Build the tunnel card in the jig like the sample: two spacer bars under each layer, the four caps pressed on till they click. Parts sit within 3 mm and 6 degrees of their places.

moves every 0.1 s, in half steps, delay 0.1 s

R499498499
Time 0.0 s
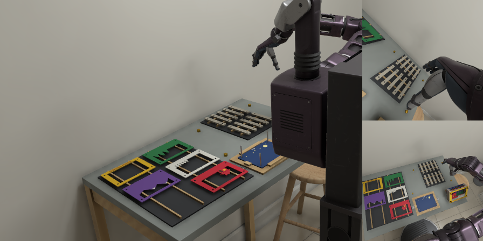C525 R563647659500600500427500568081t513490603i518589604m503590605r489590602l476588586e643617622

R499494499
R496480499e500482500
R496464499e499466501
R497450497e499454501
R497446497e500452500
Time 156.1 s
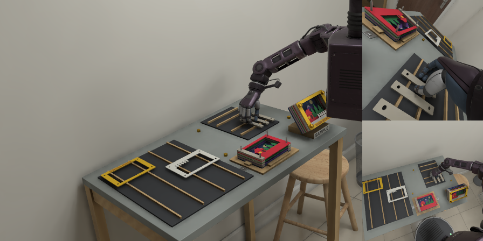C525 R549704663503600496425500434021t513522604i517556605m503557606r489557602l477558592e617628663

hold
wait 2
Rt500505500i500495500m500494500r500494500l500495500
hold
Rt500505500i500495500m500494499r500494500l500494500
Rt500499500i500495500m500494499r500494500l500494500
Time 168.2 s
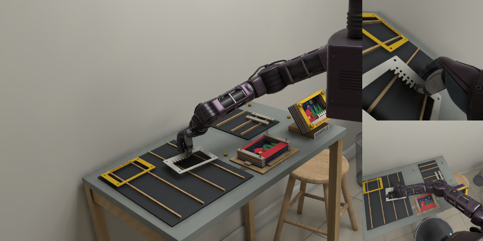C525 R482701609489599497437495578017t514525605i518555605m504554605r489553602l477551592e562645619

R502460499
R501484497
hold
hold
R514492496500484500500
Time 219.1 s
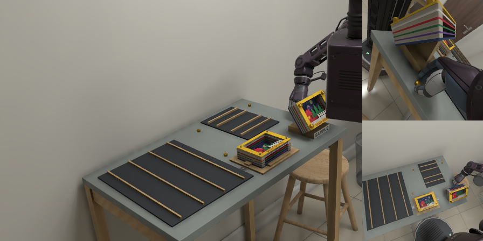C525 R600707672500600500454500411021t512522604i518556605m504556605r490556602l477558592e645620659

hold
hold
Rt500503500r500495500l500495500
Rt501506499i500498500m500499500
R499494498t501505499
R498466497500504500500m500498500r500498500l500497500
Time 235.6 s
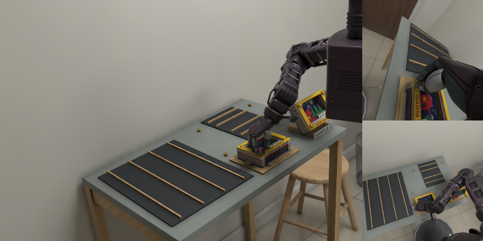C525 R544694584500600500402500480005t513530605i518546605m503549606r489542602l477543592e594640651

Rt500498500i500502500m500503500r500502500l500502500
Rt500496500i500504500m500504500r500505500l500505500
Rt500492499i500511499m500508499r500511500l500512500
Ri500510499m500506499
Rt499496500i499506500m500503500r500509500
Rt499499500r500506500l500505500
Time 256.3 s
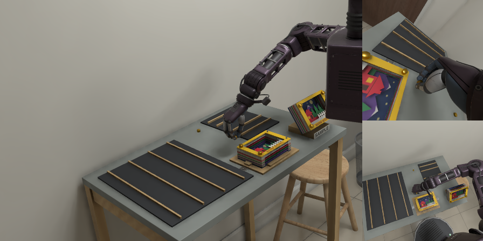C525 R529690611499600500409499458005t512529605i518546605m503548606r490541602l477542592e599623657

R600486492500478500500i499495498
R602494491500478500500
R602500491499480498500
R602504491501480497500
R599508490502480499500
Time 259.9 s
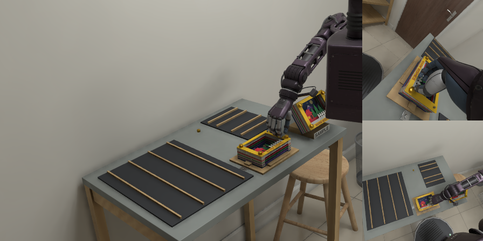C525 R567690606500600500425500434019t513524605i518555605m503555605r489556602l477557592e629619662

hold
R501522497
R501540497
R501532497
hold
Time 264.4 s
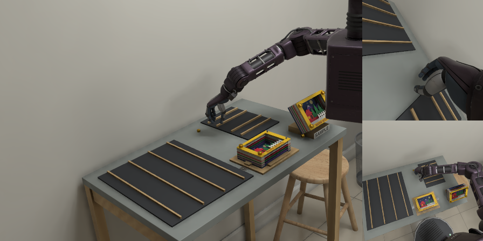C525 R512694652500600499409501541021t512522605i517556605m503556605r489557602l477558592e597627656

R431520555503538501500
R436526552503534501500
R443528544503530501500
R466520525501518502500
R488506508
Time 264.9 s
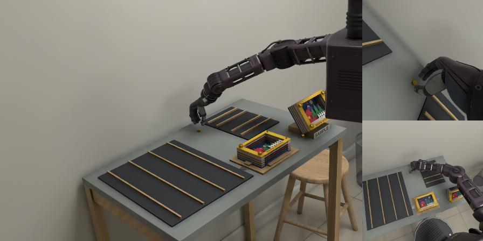C525 R495701665500600499426501567021t512522605i517556605m503556605r489557602l477558592e578633644

hold
R502498499502500499500
hold
hold
R501516497
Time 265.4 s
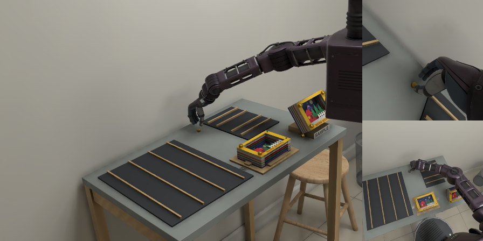C525 R495701666500600500426500568021t512522605i517556605m503556605r489557602l477558592e575634641

R501530497
R501536497
R501528497501502502500
R501518497
hold
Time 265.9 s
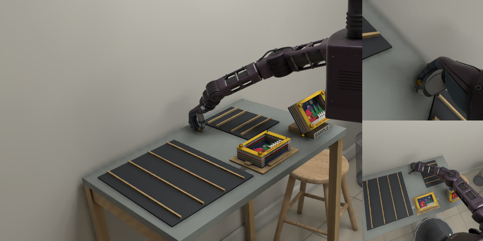C525 R495708666500600500427500568021t512522605i517556605m503556605r489557602l477558592e574638638

hold
Rt500506500i500496500m500495500r500494500l500494500
hold
Ri500496500m500495500r500494500l500494500
Rt501506500i500495500m500495500r500494500l500494500
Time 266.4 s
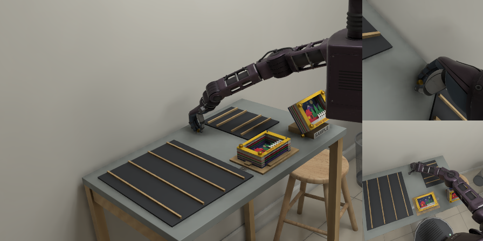C525 R495708666500600500427500568014t512525605i517552605m503552605r489552603l476553592e573639637

Rt501506500m500495500r500494500l500494500
Rt501507500i500495500m500495500r500494500l501494500
Rt500502499i500495500m500500499r500495499l501496500
Ri500495500
Rt501509498i500498499m501497499r500497500l500498499
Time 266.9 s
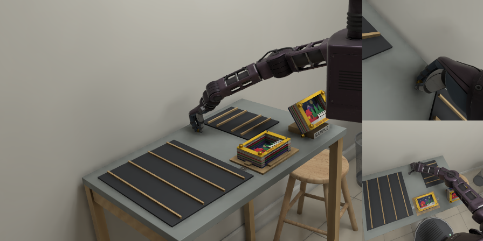C525 R495708666500600500427500568008t512527605i518547606m503548605r489543602l477545592e573639637

Rt501514496i500498498m501495499
Rt502519495i500496498m500495499l500499500
Rt502517495i499494498m500494498
Rt501515495i499493497
Rt500513495i499492497m501493497
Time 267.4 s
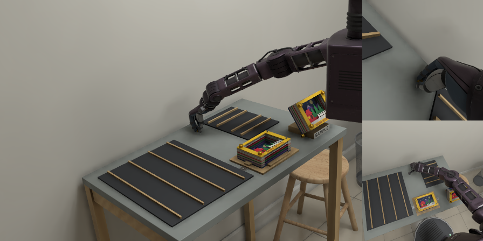C525 R495708666500600500427499568005t514530605i518548606m503548606r489541602l477543592e573639637

hold
hold
R505498497500498500500
R515478490500492500500
R532454479500486500500e547460558
R556448461500476500500
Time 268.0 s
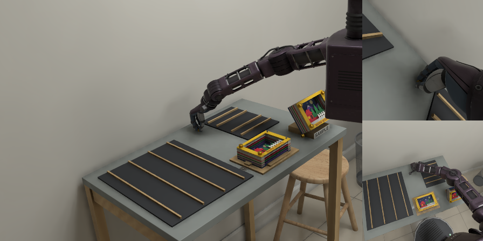C525 R496705665500600500424499565005t514530605i517547605m503548606r489541602l477543592e576637640

R578456447499468498500
R586466441499464498500
R586472441500462500500
R583478441499462498500t499513496m500492497e578472535
R583480441499462498500
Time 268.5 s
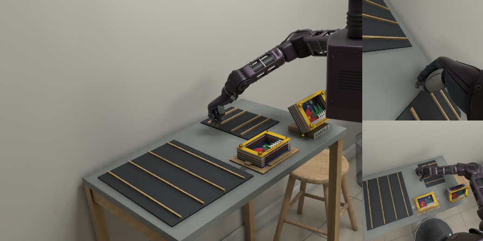C525 R516696652499600501409499541005t514530605i517547605m503548606r489541602l477543592e597629656

R582482442499460498500
R583482444499460498500
R583484444499462498500
R583486441499462498500
R587488439499462498500e568482506
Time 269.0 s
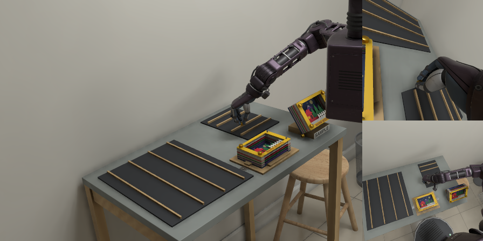C525 R538692637500600501400500507004t513530605i517547605m502547606r489541602l477543592e616624661

R587490439497464499500e566482502
R577498445500470500500t498513496i500494498m502492496
R561506458500476500500
R534506475499486498500
hold
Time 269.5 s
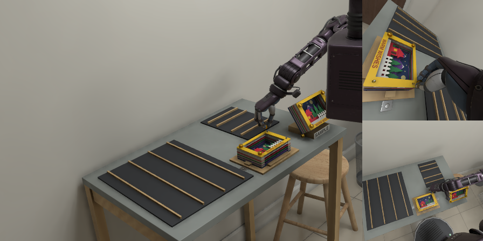C525 R557691625499600501402500481005t512529605i518546605m503548606r489541602l477543592e632621661

hold
hold
hold
R498504497
R498508497
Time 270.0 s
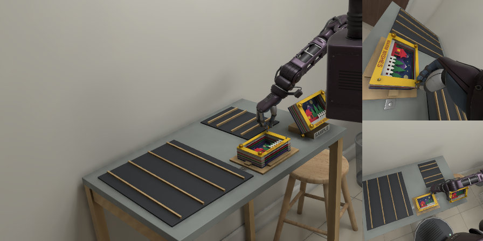C525 R557691624500600500402500480005t512529605i518546605m504548606r489541602l477543592e632621661

R498512497
R499512498
R501508497t501514495i499495498m500491495
hold
hold
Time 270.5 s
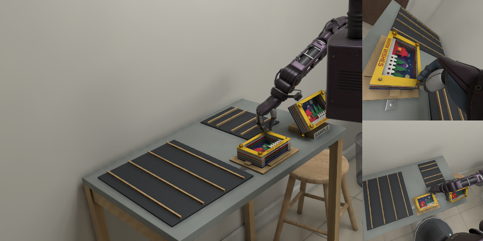C525 R557694624500600500402500480005t512529605i518546605m503548606r489541602l477543592e632623661

hold
Rt500507498i500497499m501496498
R499500498t499500500i500499500m501500500
Rt500498500i500502500m500502500r500502500l500502500
Rt500496500i500504500m500504500r500505500l500505500
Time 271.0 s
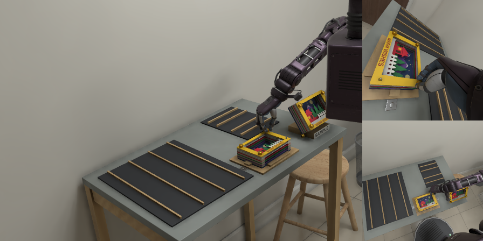C525 R557694624500600500402500480007t513528605i518547606m503549606r489541602l477543592e632623661

Rt500493499i500509499m500508499r500511500l500514500
Rt500495499r500509499l499511500
Rt500498499i500504500m500503499r500508500l500508500
Rr500506500
R501492497t500501500
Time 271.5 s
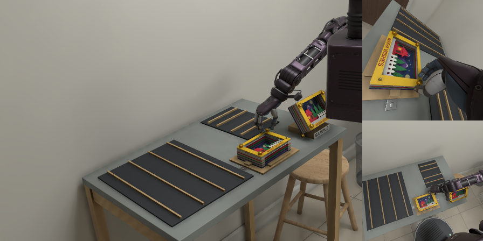C525 R557694624500600500402500480020t513523604i518556605m503556605r489553602l477556592e631623661

R501482497r500502500
R490478499
R471486500
R468494499
R480498499
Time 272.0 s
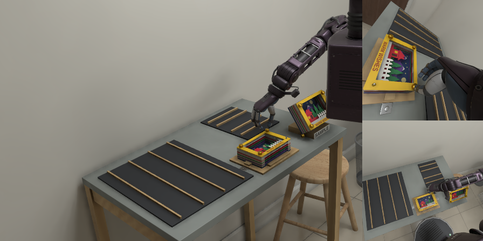C525 R554690624500600500402500480019t513523604i518555605m503556605r489556602l477557592e630621662

R494498499
hold
hold
R501500497
R502500496
hold
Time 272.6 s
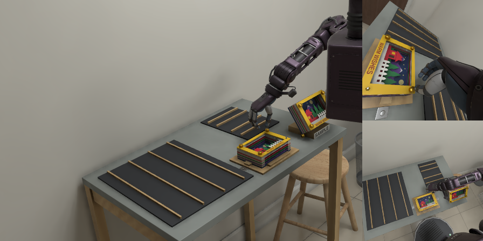C525 R552690624500600500402500480019t513523604i518555605m503556605r489556602l477557592e628621662

hold
hold
R501522497
R501540497
R499530498
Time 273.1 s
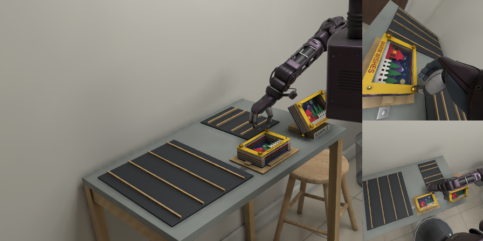C525 R552692624500600500402500480020t512523604i518555605m503556605r489556602l477557592e628622662

R500528500
hold
R498528504498500501500t502500501
Rt503500502
R499528503
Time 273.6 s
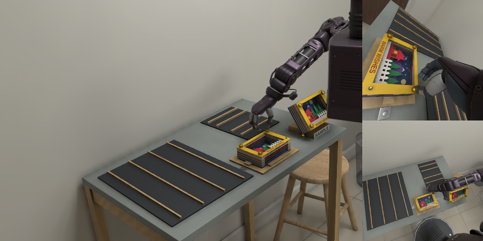C525 R553692623500600500402500480019t511523603i518555605m503556605r489556602l477557592e627623662

R499524503t503500502
R497506502
R499490503t504499501
R516488502t503499501
R534496497t500499500e534492497
R528514496t498500499
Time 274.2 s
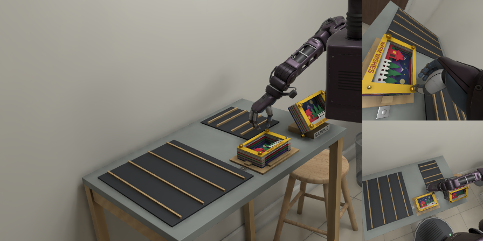C525 R554691624500600500402500480019t515523605i518555605m503556605r489556602l477557592e629622662

R511524498
R499520498
hold
hold
hold
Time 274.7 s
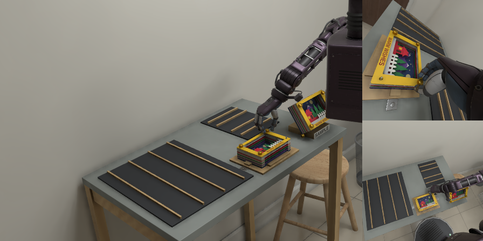C525 R557695624499600500402499480019t513523604i518555605m503556605r489556602l477557592e632623661

Rt500504500i500496500m501496500r500495500l500494500
hold
Rt500504500i500495500m500496500r500495500l500494500
Rt500504500i500495500m500496500r500495500l500494500
Rt500504500i500495500m500496500r500495500l500494500
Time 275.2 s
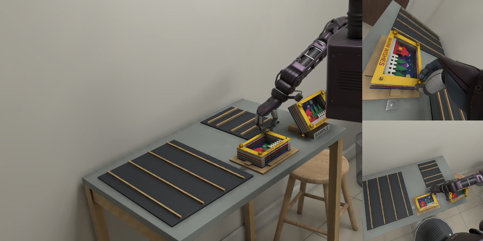C525 R557694624499600500402499480012t513527604i518551605m503552605r489551602l477551592e632623661

Rt500504500i500495500m500501500r500495500l500494500
Rt500501500i499499500m500500499l501499500
Rt500506498i499497498m500498499r500498500
Rt500508497i499496498
Rt500504499i500497499m500498500
Rt500504499i500497499
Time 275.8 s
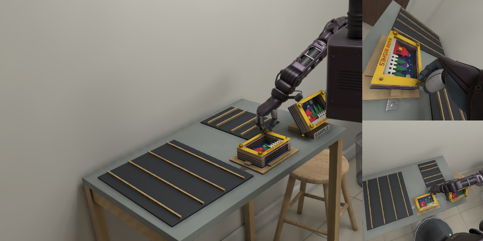C525 R557694624499600500402499480006t513530604i518548605m503551605r489544602l477546592e632623661

Rt500505498i500496498
Rt500506497
Rt500507498i500495499m500496499r500499500l500499500
hold
R499498498
R499494498t500507498
R500492500
hold
Rt500509497i499495498m501495498r500499500l500499500
Rt500505499i499497499
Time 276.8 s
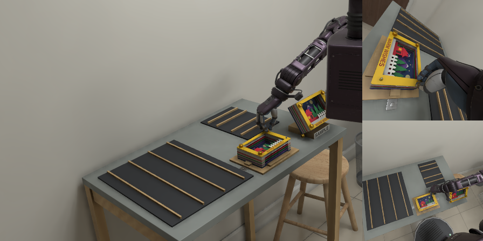C525 R557693624500600500402499480003t513532604i518546605m503550605r489543602l477545592e632622661

Rt500503499m500498499
Rt500501500i500499500m500499500r500501500l499501500
Rt500494501i500506501m500504500r500508501l500505500
Rt499486501i500513500m500510500r500513500l499513500
Rt499484501i500515500m500510500r500514500l500513500
Rt499488501i500511500m500508500r500509499
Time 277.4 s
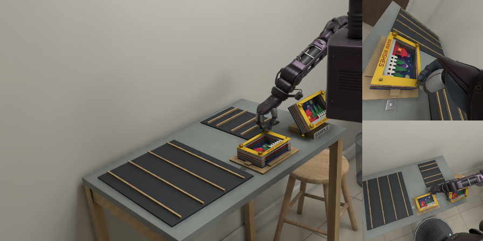C525 R557693624499600500402499480009t513529604i518550605m503553605r489550603l477550592e632622661

Rr500507500l501508499
Rt500498500
hold
Rl500501500
hold
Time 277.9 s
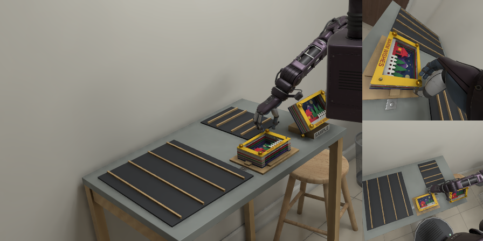C525 R557693624499600500402499480030t512518604i518561605m503561605r489561602l477563591e632622661

R500488500500496500500
R503466505500490500500
R508456516502482499500
R514460529502472499500
R514468536500464500500
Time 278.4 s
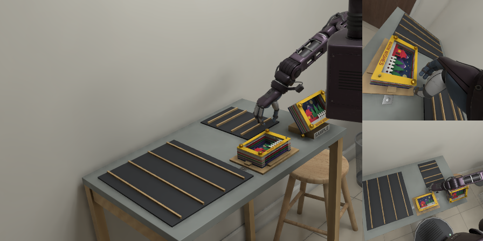C525 R559687627500600500405500470030t512518604i518561605m503561605r489561602l477563592e635618661

R513474539500462500500
R514478536500464500500
R513480535500462500500
R513480535500462500500
R514482532499462498500
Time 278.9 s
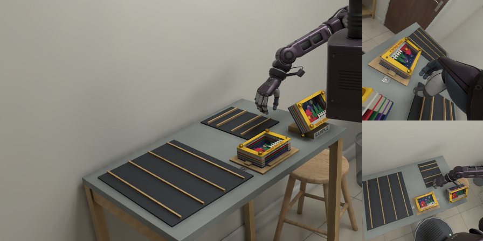C525 R562681637499600500420500441030t512518604i518561605m503561605r489561602l477563592e641613660

R514482532500462500500
R512482533502462499500
R513482535502462499500
R514482536500462500500
R515482538500462500500
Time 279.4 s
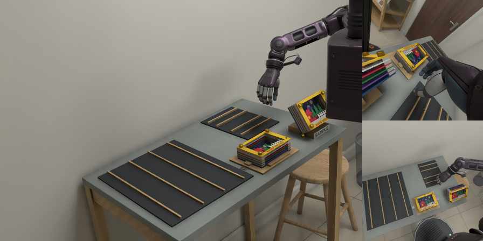C525 R566676647500600500444500417030t512518604i518561605m503561605r489561602l477563592e640613661

R515482538502464499500
R516480540502464499500
R518480543502464499500
R513482535500470500500
R505490516
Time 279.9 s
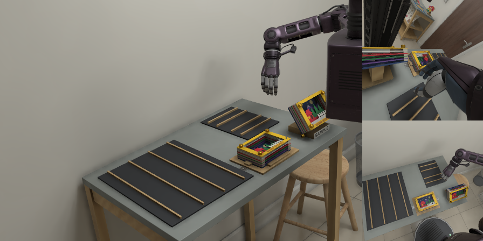C525 R571671658500600500474500403030t512518604i518561605m503561605r489561602l477563592e635612662

hold
R501500497
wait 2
Re499492498 E498500
E485498
E460493
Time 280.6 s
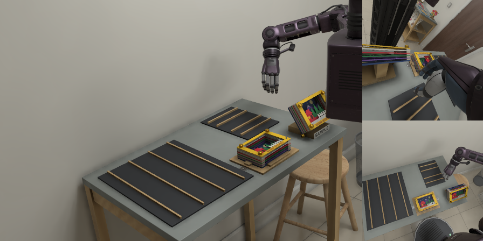C525 R571670659500600500478500402030t512518604i518561605m503561605r489561602l477563592e634611662

E428488
E397483
E371478
E352475
E344474
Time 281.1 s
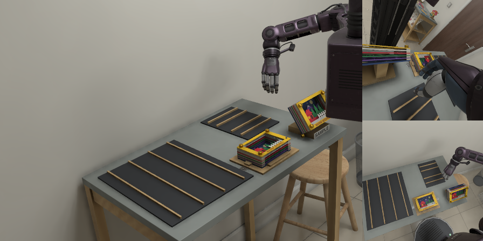C525 R571670659500600500478500402030t512518604i518561605m503561605r489561602l477563592e634611662

E346475
E359477
E380480
E410485
E445491
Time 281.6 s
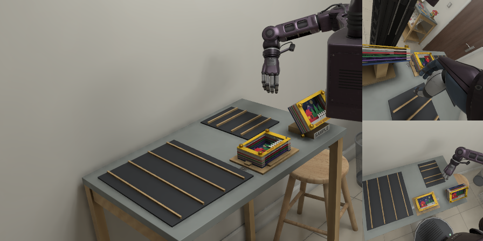C525 R571670659500600500478500402030t512518604i518561605m503561605r489561602l477563592e634611662

hold
hold
hold
hold
hold
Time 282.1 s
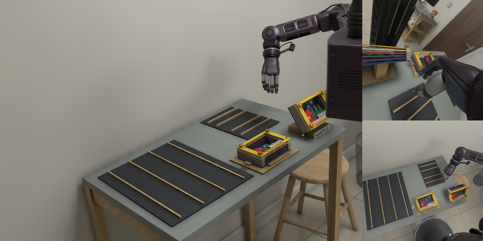C525 R571670659500600500478500402030t512518604i518561605m503561605r489561602l477563592e634611662

hold
E501500
E514503
E540508
E574516
E607523
E631529
E642531
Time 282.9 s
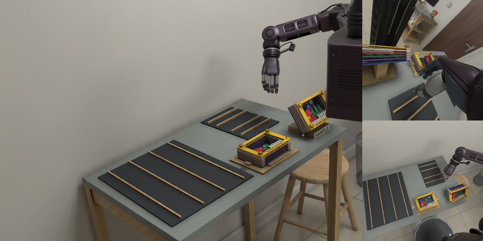C525 R571670659500600500478500402030t512518604i518561605m503561605r489561602l477563592e634611662

E639530
E623527
E595521
E559513
hold
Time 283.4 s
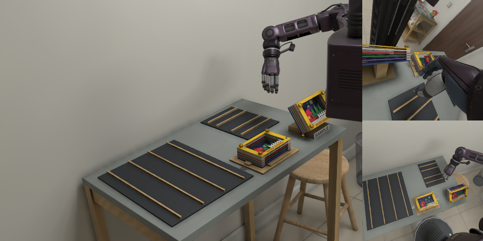C525 R571670659500600500478500402030t512518604i518561605m503561605r489561602l477563592e634611662

hold
hold
hold
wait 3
Rt500497501i500503501m500497499r500499500
Rt500489502i498512502m500486490r501492496l501496500
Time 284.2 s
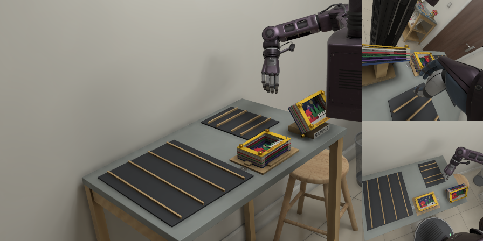C525 R571670659500600500478500402030t512518604i518561605m503561605r489561602l477563592e634611662

Rt500480500i496521500m501477475r501478482l503483493
Rt501477498i496523497m502481466r502474465l506470476
Rt501482497i497516497m501491470r502483463l504476463
Rt500490498m501498483r501495473l502489468
Rm500500493l500499485
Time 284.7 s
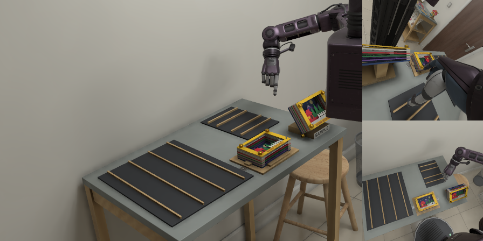C525 R571670659500600500478500402058t513492604i513588604m505537567r492533564l483532561e634611662

hold
R500498497t500507501i500496501m500500499r500500498l500501497
R497486495500512500500t500516501i500488501
R495474491500524500500t500515501i500487501
R493468489500530500500t500512500i500487500
